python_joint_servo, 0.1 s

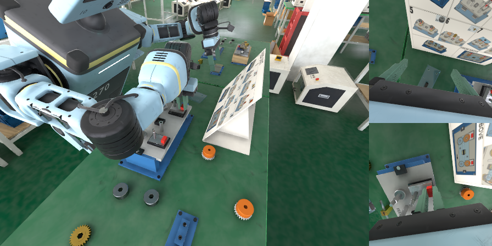R joints 122 11 -82 105 -91 94 3, 428 34 126, 7 7 -100, 100 1 7, 12. L joints 107 63 -52 121 -97 105 53, 481 321 196, 31 0 -95, 1 -100 0, 110. Torso joints 351. Base. Camera 615 -452 533, -25 68 -69, 93 36 2
right.servo_j([2.122, 0.191, -1.429, 1.832, -1.596, 1.642, 0.059])
right.gripper.move(0.012)
left.servo_j([1.868, 1.102, -0.901, 2.118, -1.701, 1.833, 0.931])
left.gripper.move(0.110)
torso.move(0.351)
base.move(0.000, 0.000, 0.000)

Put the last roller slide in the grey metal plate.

right.servo_j([2.111, 0.224, -1.425, 1.891, -1.642, 1.602, 0.081])
right.gripper.move(0.000)
left.servo_j([1.867, 1.102, -0.901, 2.117, -1.701, 1.832, 0.930])
